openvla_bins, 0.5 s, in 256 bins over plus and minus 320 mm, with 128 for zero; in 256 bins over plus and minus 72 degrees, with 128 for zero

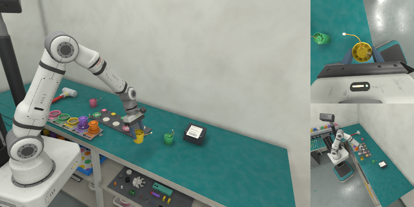R -89 163 1032, 22 93 28, -59 36 -72, 55. Base. Camera 807, 7 -87 -48

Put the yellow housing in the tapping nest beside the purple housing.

128 128 128 128 128 128 110 112 128 129
